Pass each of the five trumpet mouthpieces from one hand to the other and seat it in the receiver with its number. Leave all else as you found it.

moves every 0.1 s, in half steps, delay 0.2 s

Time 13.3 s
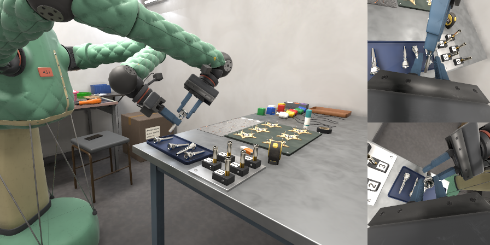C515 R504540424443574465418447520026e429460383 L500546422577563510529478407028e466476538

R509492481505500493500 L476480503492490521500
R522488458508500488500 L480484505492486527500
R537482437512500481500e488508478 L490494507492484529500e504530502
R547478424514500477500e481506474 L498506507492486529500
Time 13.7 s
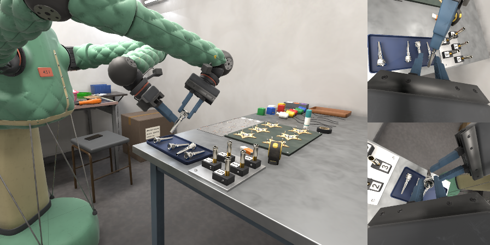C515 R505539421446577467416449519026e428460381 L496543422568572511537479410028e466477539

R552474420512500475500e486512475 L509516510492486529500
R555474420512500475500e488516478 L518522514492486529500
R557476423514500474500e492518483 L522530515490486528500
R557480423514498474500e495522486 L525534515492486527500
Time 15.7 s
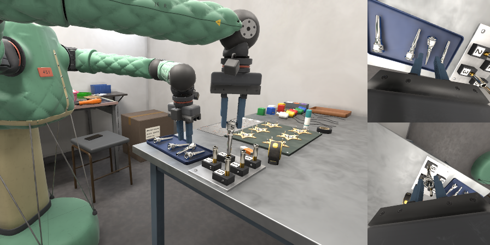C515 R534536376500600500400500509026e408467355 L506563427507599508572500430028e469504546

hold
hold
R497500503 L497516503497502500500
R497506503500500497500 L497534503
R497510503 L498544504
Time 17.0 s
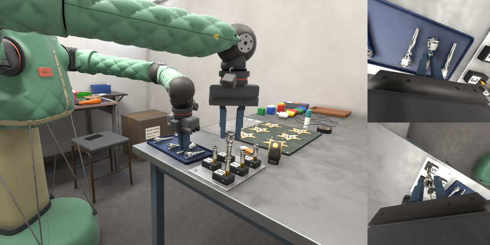C515 R534543377501600500400501509026e408471354 L506573427507600507571500430011e468510546

hold
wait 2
R497502503500500500518e519508515 L501486501500502492500
R497498503 L501472501502504482500
R497496503 L504458499504506475500
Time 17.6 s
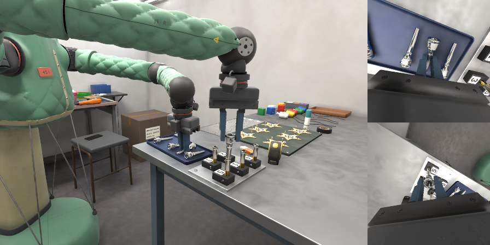C515 R534544377501600500400501509026e409472354 L506573427507600507571500430011e468510546

L506450495506508471500
L507450493507510469500
R496490501 L510454491507510469500e496460471
R499478501 L515460487506510468500
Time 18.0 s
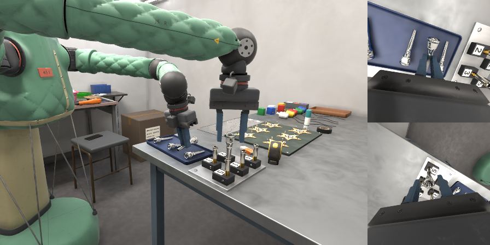C515 R534545377501600500400501509044e408471354 L507567426523597509567490427011e469503546

R498462504499500501500 L518462484506510468500
R498456510494500505500 L519466482506510468500
R496460520487500509500 L521466481506508468500
R498462545481500515500e554476559 L522468480506508468500
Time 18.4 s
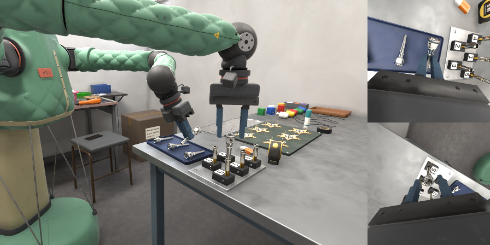C515 R534541377501600500400501509044e408469355 L511559423546588511558480421011e468493542

R498460569478500517500 L524472478506510471500
R499462585478500517500 L526474479504510469500
R497476589478500517500 L525478477506510468500e486492456
R496482590479500516500 L525478474506510468500e485492451
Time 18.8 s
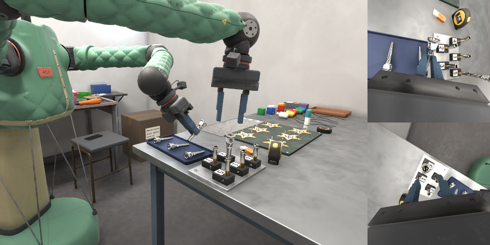C515 R534533385491599488401492509044e415462363 L516553418565575511547471417011e467487537

R496486590479500516500 L525476474506510468500e485494457
R493494587478500517500e565504595 L525478474506510468500e488500457
R492502578477500519500e562508595 L525480477506510468500e488504457
R491508549478500517500 L521484481505508473500e486506464
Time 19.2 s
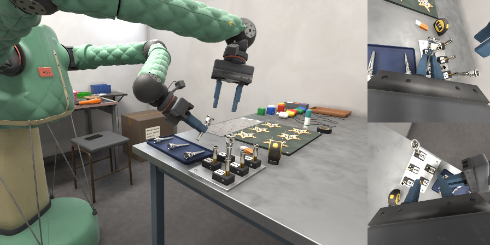C515 R533530403480594473402482511044e425458377 L522549413581558508533465412011e464483530

R489512521484500515500 L513488488504506480500
R491506505491500508500 L506492492502504487500
hold
hold
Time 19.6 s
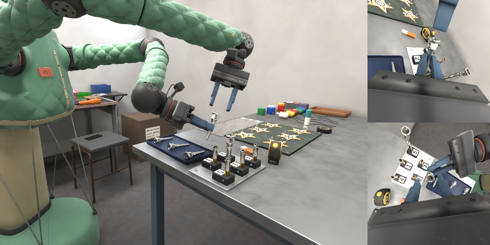C515 R532531414469587460405473514044e433457390 L527546409591542505522464409011e462480524

hold
hold
hold
R497498500 L499496501
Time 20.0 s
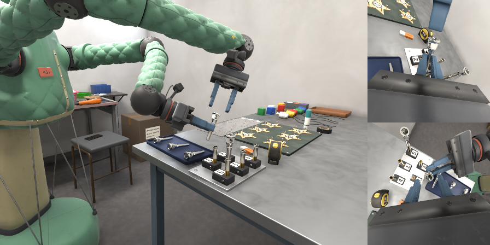C515 R532532414467585458405471515044e433457391 L527546408592538505520463409011e462480524

L499496501
hold
hold
R493510495
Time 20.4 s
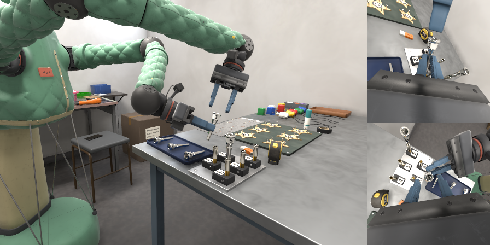C515 R532532414467585459405471515044e433457391 L527546408592539505520464409011e462480524

R486526488501502501500
R484530485
R488524490500500500500
R490514495 L497496503
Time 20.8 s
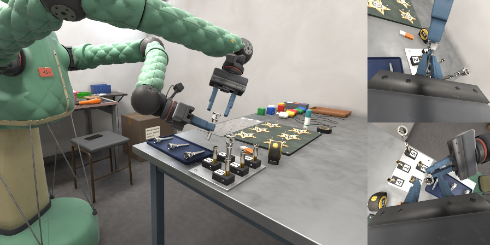C515 R530536412467585459406470516044e433458389 L527546408592539504520463409011e462480524

R494504500
R496498501
R499498501500500500460
R499498501500500500460
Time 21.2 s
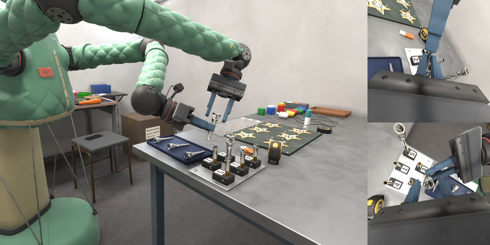C515 R529539411467585459406471515044e432460387 L527546408592539505520463409011e462480524

R499496501500500500460
R497494503500500500460
R497494503500500500474
hold
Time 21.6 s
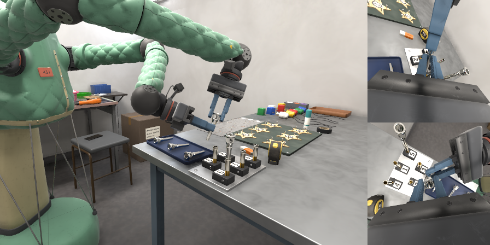C515 R529539411467585459406470515026e432460387 L527546408592539504520464409011e462481524

L500496503499498501517
hold
L500498503500500500500
L497498503
L494496503499500501500
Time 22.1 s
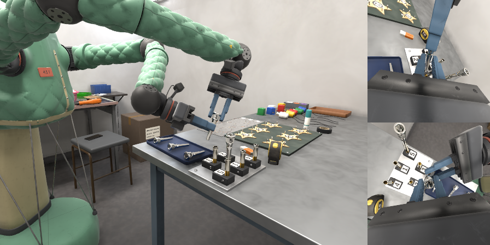C515 R529539411467585459406470515026e432460387 L528546408592539505521463409028e462481524

L486492502497498508500
R499496501 L476488503496496517500
R505492493503500497500 L467488506495496527500
R511486482507500493500 L464490508493494534500e505514512
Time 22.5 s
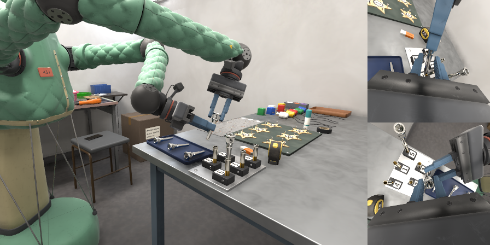C515 R529539411467585459406470515026e432460387 L526546408591541505522463410028e462481525

R518476472512500489500 L468496513490492536500e506518513
R524468470513500488500 L473500512490492536500
R525462469513500488500e506510500 L478506515493494536500
R527460470513500488500e504508502 L484508521493494536500
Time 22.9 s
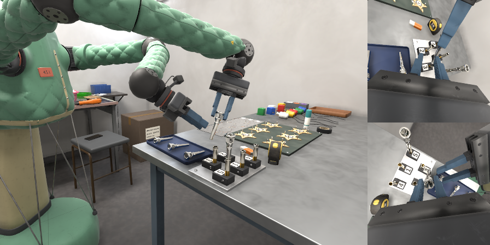C515 R531538408469588463405473514026e430460384 L521545409581558506532465412028e464481529

R525458471513500488500e506510503 L488514522491494538500
R525458471513500488500 L489516521491494538500
R525460471513500488500 L493520522493494536500
R524466473515500487500 L495522521491492535500
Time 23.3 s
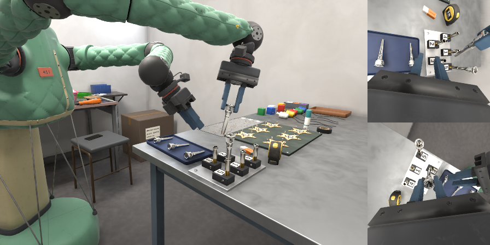C515 R538530400478594473403481511026e428459381 L516547412560580505547471417028e466486535

R521478475515500487500 L496524520491492535500
R519488477516500488500 L499526520493494536500e499548501
R516504479516500488500e509534498 L499526520491494538500e499548499
R512520484515500487500 L501528518490492536500e498552491
